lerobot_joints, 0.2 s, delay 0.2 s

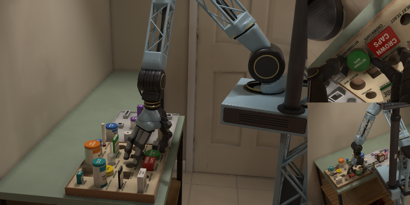R joints -8 38 40 132 -57 28 36, 404 318 57, 0 0 -100, 52 86 0, 62, tips 0 -44 176, 30 96 176, 0 41 178, -30 97 176. Torso joints 517. Camera -118 1474 717, 38 -86 -34, -91 -40 -1
{"j1.pos": -8.3, "j2.pos": 38.2, "j3.pos": 40.0, "j4.pos": 132.3, "j5.pos": -56.7, "j6.pos": 28.4, "j7.pos": 36.1, "grip.pos": 41, "thumb_x.pos": 0.0, "thumb_y.pos": -44.3, "thumb_z.pos": 175.7, "index_x.pos": 30.3, "index_y.pos": 96.4, "index_z.pos": 175.6, "middle_x.pos": 0.0, "middle_y.pos": 41.2, "middle_z.pos": 177.9, "ring_x.pos": -30.3, "ring_y.pos": 96.6, "ring_z.pos": 175.6, "t1.pos": 516.9}

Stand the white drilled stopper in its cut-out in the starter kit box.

{"j1.pos": 2.9, "j2.pos": 32.9, "j3.pos": 49.9, "j4.pos": 131.0, "j5.pos": -45.3, "j6.pos": 35.7, "j7.pos": 17.3, "grip.pos": 42, "thumb_x.pos": 0.0, "thumb_y.pos": -44.7, "thumb_z.pos": 175.8, "index_x.pos": 30.3, "index_y.pos": 122.9, "index_z.pos": 158.5, "middle_x.pos": 0.0, "middle_y.pos": 41.9, "middle_z.pos": 177.9, "ring_x.pos": -30.3, "ring_y.pos": 122.2, "ring_z.pos": 158.4, "t1.pos": 516.5}
